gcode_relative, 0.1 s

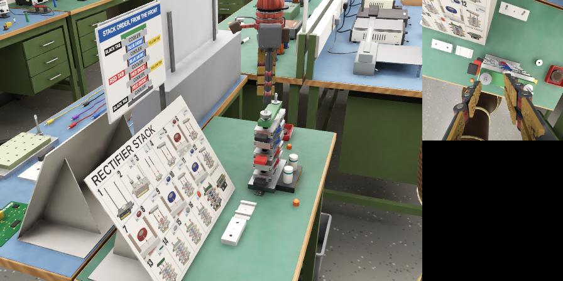R 555 -174 280, 0 0 -100, -1 -100 0, 43. Camera 665 862 703, 3 -88 -48, -100 -2 -2

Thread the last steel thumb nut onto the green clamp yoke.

G91 G1 X-1.1 Y-26.0 Z2.3 A0.0 B0.0 C6.2 S43.1
